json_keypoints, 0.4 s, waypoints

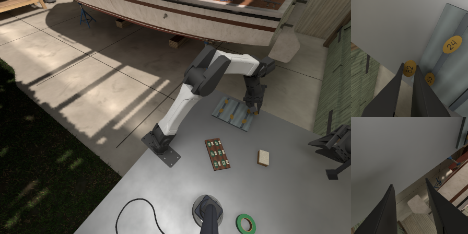R 444 -177 96, 39 52 -76, -14 85 51, 44. L 481 72 72, 22 -45 -86, -23 83 -50, 17. Camera -106 50 636, 43 40 -81, 68 -73 0
{"right": {"points": [396.2, -239.5, 186.9, 448.1, -204.4, 79.7, 439.0, -150.0, 112.2]}, "left": {"points": [453.9, 126.0, 176.1, 476.5, 87.1, 63.3, 485.2, 56.3, 81.7]}}

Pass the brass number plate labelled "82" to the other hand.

{"right": {"points": [365.4, -206.8, 174.4, 429.0, -130.3, 100.1, 401.5, -92.0, 143.6]}, "left": {"points": [414.8, 109.7, 181.0, 428.6, 30.3, 90.3, 441.1, 10.4, 116.4]}}
